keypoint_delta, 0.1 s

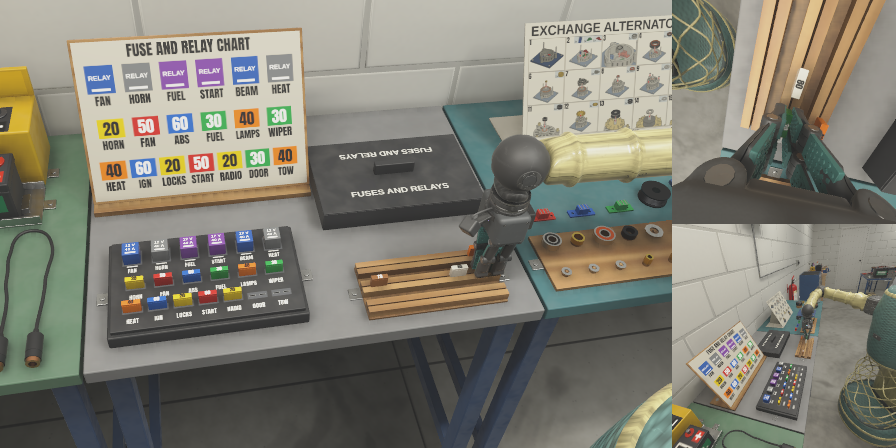R 322 905 806, 0 100 0, -20 0 98, 8. Base. Camera 1747, 4 71 70, 100 -6 0

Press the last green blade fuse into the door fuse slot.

R499494499499499508502499493 B500500500
